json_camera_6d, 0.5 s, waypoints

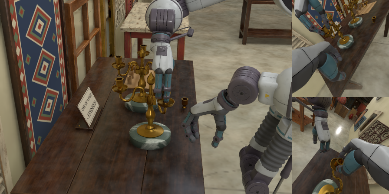R 61 -10 1195, 0 92 40, -14 39 -91, 16, tips 21 36 153, 31 80 156, 6 64 151. L 188 132 1140, 0 90 43, 81 25 -53, 50, tips 21 -23 153, 30 -93 154, 6 -93 154. Camera 741, 1 -90 -43
{"right": {"position": [0.061, -0.010, 1.195], "rotation": [0.991, 0.053, -0.126, -0.137, 0.392, -0.910], "gripper": 0.016, "thumb": [0.021, 0.036, 0.153], "index": [0.031, 0.080, 0.156], "middle": [0.006, 0.064, 0.151]}, "left": {"position": [0.188, 0.132, 1.140], "rotation": [0.586, -0.349, 0.731, 0.810, 0.247, -0.532], "gripper": 0.050, "thumb": [0.021, -0.023, 0.153], "index": [0.030, -0.093, 0.154], "middle": [0.006, -0.093, 0.154]}}

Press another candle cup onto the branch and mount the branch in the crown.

{"right": {"position": [0.043, -0.109, 1.204], "rotation": [0.982, 0.074, -0.175, -0.190, 0.386, -0.903], "gripper": 0.038, "thumb": [0.021, 0.025, 0.154], "index": [0.030, 0.089, 0.155], "middle": [0.006, 0.085, 0.154]}, "left": {"position": [0.188, 0.132, 1.140], "rotation": [0.586, -0.348, 0.731, 0.810, 0.247, -0.532], "gripper": 0.050, "thumb": [0.021, -0.023, 0.153], "index": [0.030, -0.092, 0.154], "middle": [0.006, -0.094, 0.155]}}
